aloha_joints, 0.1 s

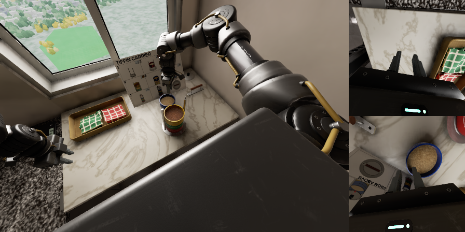R joints 96 24 -123 72 -63 15 96, 615 -286 95, -1 0 -100, -69 72 1, 28. L joints 102 44 -121 118 -66 -3 60, 450 310 113, 0 0 -100, 98 -20 0, 30. Torso joints 851. Base. Camera 111 -34 648, 47 -27 -84, -50 -87 0
[1.780, 0.760, -2.118, 2.054, -1.147, -0.049, 1.046, 0.27, 1.683, 0.426, -2.147, 1.259, -1.095, 0.261, 1.670, 0.25, 0.851, 0.000, 0.000, 0.000]

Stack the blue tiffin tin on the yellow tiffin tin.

[1.779, 0.759, -2.118, 2.053, -1.147, -0.049, 1.046, 0.27, 1.669, 0.428, -2.148, 1.257, -1.081, 0.247, 1.665, 0.25, 0.851, 0.000, 0.000, 0.001]
